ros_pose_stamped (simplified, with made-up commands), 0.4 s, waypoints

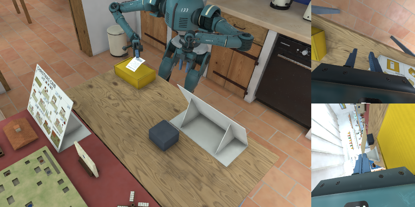R 443 -74 960, 69 72 -8, -5 -6 -100, 0. L 368 242 963, 16 1 -99, -1 100 1, 35. Base. Camera 1417 851 1816, -57 -45 -69, -62 78 0
right_pose: {position: {x: 0.4430, y: -0.0738, z: 0.9603}, orientation: {x: -0.683, y: 0.271, z: -0.254, w: 0.629}}
right_gripper: {position: 0.0002}
left_pose: {position: {x: 0.3683, y: 0.2422, z: 0.9627}, orientation: {x: -0.004, y: 0.997, z: 0.004, w: 0.082}}
left_gripper: {position: 0.0355}
base: {forward: 0.0000, left: 0.0000, turn_left: 0.000}

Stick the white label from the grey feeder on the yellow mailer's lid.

right_pose: {position: {x: 0.4433, y: -0.0727, z: 0.9603}, orientation: {x: -0.684, y: 0.271, z: -0.254, w: 0.628}}
left_pose: {position: {x: 0.3685, y: 0.2431, z: 0.9624}, orientation: {x: -0.004, y: 0.997, z: 0.003, w: 0.082}}
base: {forward: -0.0356, left: -0.0228, turn_left: -0.080}
